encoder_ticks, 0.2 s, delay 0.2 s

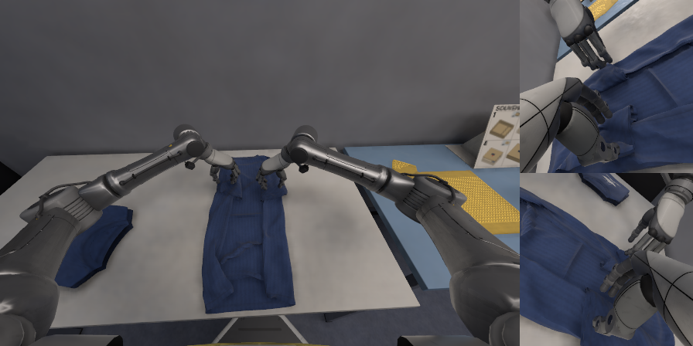R joints 53 39 -54 107 75 -69 -18, 591 -49 96, -1 -9 -100, 8 99 -9, 40, tips 14 23 134, 25 79 135, 6 79 135, -11 79 131. L joints 47 45 -46 104 78 -70 -24, 623 143 90, -1 9 -100, -19 98 9, 40, tips 14 -23 134, 25 -79 135, 7 -79 135, -11 -79 131. Torso joints 745. Base. Head 0 46. Camera 138 -1 644, 69 0 -72, 0 -100 0
2647,2492,1432,3262,2905,1259,1848,40,14,23,134,25,79,135,6,79,135,-11,79,131,2579,2564,1524,3230,2931,1249,1775,40,14,-23,134,25,-79,135,7,-79,135,-11,-79,131,745,0,0,2048,2049,2572

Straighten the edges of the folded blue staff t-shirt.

2704,2425,1427,3083,2923,1261,1789,40,14,23,134,25,78,135,6,79,134,-11,79,132,2499,2610,1524,3387,2886,1267,1842,40,14,-22,134,25,-80,135,6,-79,135,-11,-79,131,745,0,0,2048,2050,2572
